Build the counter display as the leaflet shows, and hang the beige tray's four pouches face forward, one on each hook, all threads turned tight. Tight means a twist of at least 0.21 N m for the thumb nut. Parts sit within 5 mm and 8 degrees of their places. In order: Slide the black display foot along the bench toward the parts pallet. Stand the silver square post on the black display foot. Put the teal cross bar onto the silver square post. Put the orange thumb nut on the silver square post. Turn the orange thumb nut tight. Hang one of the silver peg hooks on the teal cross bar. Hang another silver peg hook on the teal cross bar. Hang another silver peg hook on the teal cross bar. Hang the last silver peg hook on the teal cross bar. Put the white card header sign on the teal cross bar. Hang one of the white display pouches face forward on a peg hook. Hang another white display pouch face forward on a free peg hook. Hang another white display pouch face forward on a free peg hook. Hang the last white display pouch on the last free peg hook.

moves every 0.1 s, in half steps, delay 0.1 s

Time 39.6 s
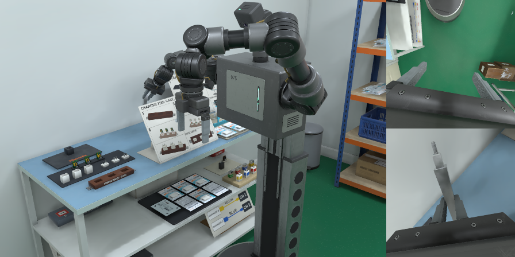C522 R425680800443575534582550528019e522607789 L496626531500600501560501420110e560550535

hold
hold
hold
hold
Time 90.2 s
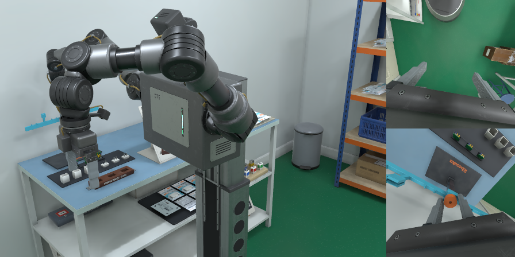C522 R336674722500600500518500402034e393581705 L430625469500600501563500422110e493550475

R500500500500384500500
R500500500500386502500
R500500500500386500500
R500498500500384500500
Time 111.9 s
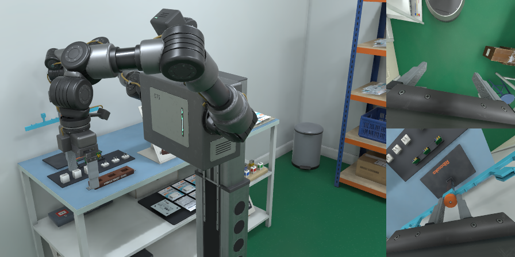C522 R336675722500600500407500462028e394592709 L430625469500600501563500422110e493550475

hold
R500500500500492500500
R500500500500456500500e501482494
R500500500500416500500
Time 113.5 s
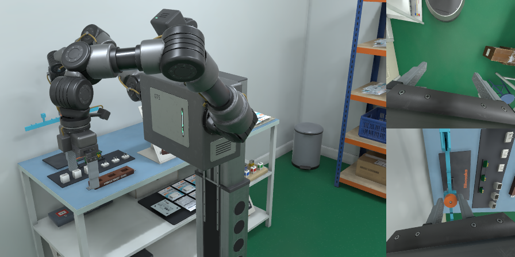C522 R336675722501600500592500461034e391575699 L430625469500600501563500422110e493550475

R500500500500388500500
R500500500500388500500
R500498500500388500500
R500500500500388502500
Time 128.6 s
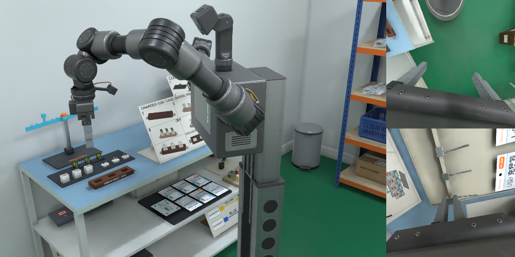C522 R502715816501600499570499428013e509602766 L419625530500600501525500403110e479550508

hold
R496478499
R487456501
R468434502
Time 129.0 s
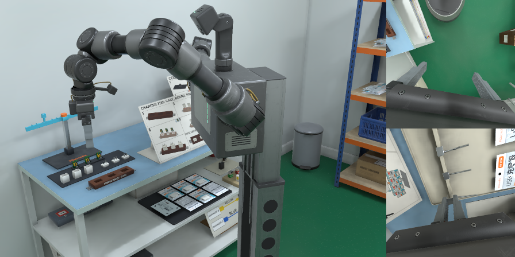C522 R501711816501600499570499428013e509599766 L419625530500600500525500403110e479550508

R451424500
R434422491498502500500
R428426482
R421434469500506500500
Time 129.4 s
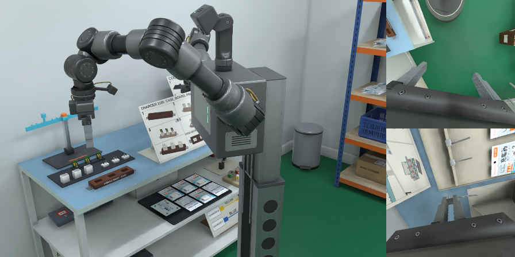C522 R489696815502600499569498428013e505588763 L419625530500600500525500403110e479550508

R419440461500510500500
R418450448500514502500
R420458442500514502500
R419466436500516500500
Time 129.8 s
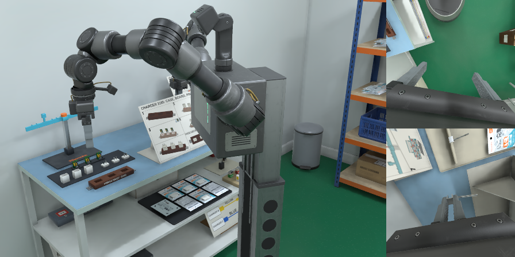C522 R473686805501600500563499422013e502579760 L419625530500600500525500403110e479550508

R420472434498516500500
R421478430500516502500
R422482426500516502500
R424486425500518500500
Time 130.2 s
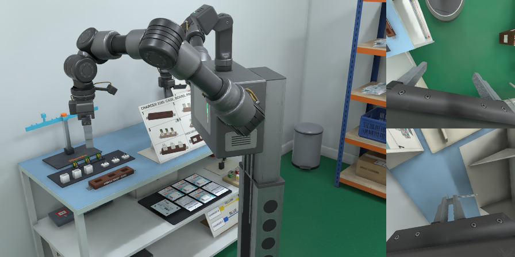C522 R457681791500600500553500415013e500576758 L419625530500600500525500403110e479550508

R427492423500516500500
R427498423500514502500
R434502427498512501500
R447504441498510500500
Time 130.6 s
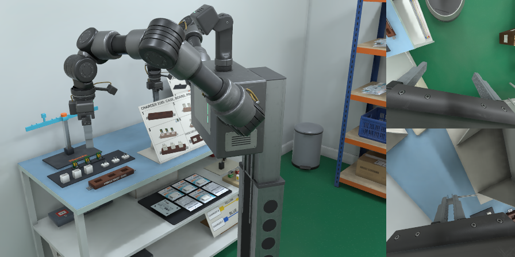C522 R443680775500600500544500410013e494578759 L419625530500600500525500403110e479550508

R465504458500508500500
R481502477
hold
hold
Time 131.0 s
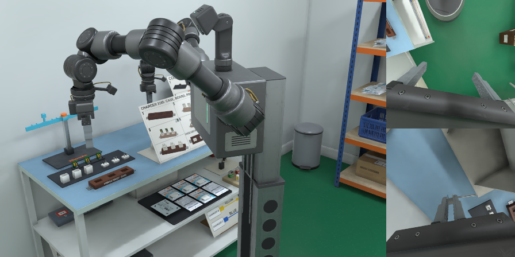C522 R438680769500600500541500409013e491580759 L419625530500600501525500403110e479550508

hold
R500500500
hold
B500500501
B505500509
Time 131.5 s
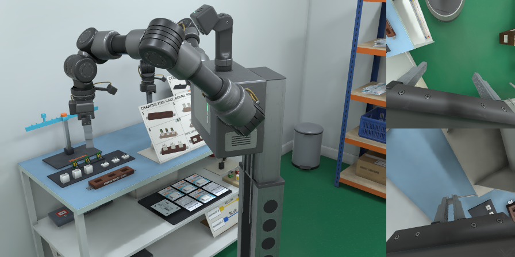C522 R438680769500600500541500409013e491580759 L419625530500600501525500403110e479550508

B515500523
R495498495 L497502495 B527501537
L490508489 B536501545
R488500491 B543501553
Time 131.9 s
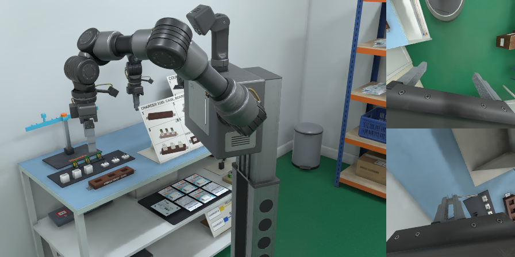C522 R411680753500600500552500414013e465580749 L422625513500600500536500407110e483550499

B546502561
L504498499 B547502565
B545501562
B540501554
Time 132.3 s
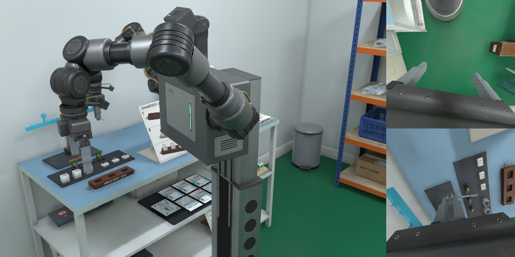C522 R368680719500600500567500426013e422580726 L424625485500600501553500415110e488550483

B533500547
B522500533
R504500507 L502496507 B511499516
hold
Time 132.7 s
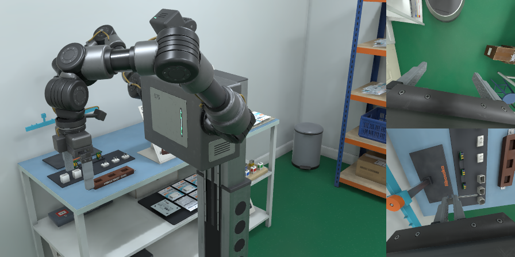C522 R348680697501600500574500433013e401580710 L427626470500600501561501421110e491550475

R508498510
L503498505
L499502498
hold
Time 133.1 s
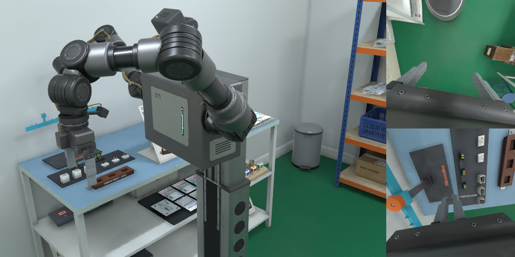C522 R349680699500600500574500433013e402580710 L428625472500600500561500421110e491550476

R499500498
hold
hold
hold
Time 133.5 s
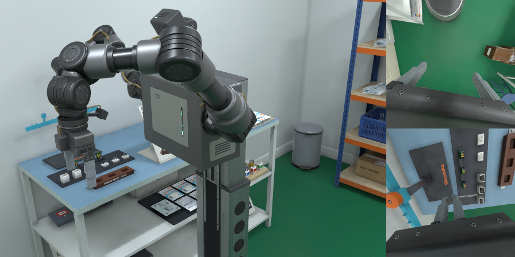C522 R349680698500600500574500433013e401580710 L428625471500600501562500421110e492550476

hold
R481492493 B500500500
R458484487
R434476483
